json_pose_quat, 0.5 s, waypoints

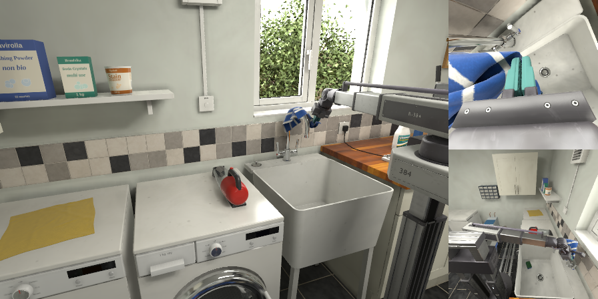R -80 -770 1138, 1 -53 -85, -91 35 -23, 2. Base. Camera 852 438 1445, -27 -91 -31, -95 30 -3
{"arm": {"position": [-0.080, -0.770, 1.138], "rotation": [0.144, 0.518, -0.810, 0.233], "gripper": 0.002}, "base": [0.000, 0.000, 0.000]}

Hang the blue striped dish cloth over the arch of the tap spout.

{"arm": {"position": [-0.081, -0.770, 1.139], "gripper": 0.032}}
